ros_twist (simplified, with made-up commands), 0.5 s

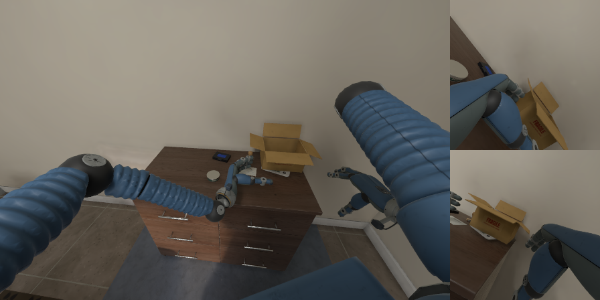R 439 -687 54, 52 -4 -85, 81 -30 51, 154, tips 27 -18 196, 37 167 198, 7 168 200, -22 169 194. L 630 -346 119, 9 -99 -5, -100 -9 0, 154, tips 26 18 196, 37 -167 198, 7 -168 199, -22 -168 194. Camera 104 -28 633, 80 -22 -55, -26 -97 0

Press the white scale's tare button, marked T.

right_twist: {linear: {x: -0.009, y: -0.014, z: -0.050}, angular: {x: -0.31, y: 0.05, z: 0.09}}
right_gripper: {position: 0.154}
right_thumb: {thumb_x: 0.000, thumb_y: 0.000, thumb_z: 0.000}
right_index: {index_x: 0.000, index_y: 0.000, index_z: 0.000}
right_middle: {middle_x: 0.000, middle_y: 0.000, middle_z: 0.000}
right_ring: {ring_x: 0.000, ring_y: 0.000, ring_z: 0.000}
left_twist: {linear: {x: -0.027, y: 0.017, z: 0.008}, angular: {x: 0.00, y: 0.00, z: 0.00}}
left_gripper: {position: 0.154}
left_thumb: {thumb_x: 0.000, thumb_y: 0.000, thumb_z: 0.000}
left_index: {index_x: 0.000, index_y: 0.000, index_z: 0.000}
left_middle: {middle_x: 0.000, middle_y: 0.000, middle_z: 0.000}
left_ring: {ring_x: 0.000, ring_y: 0.000, ring_z: 0.000}
